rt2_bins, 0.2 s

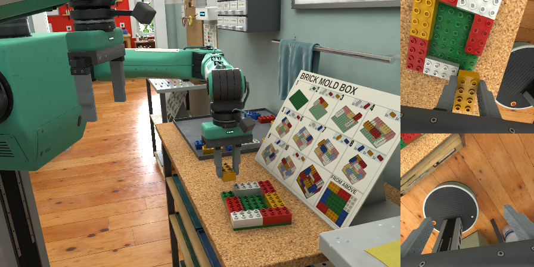R 382 -242 306, 0 0 -100, 0 -100 0, 110. L 559 -14 80, -1 1 -100, -91 -41 0, 30. Base. Camera 649 -786 451, -18 92 -33, 98 18 -5

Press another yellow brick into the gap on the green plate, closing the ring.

0 128 128 128 128 128 128 0 130 118 124 129 129 113 207 128 128 128
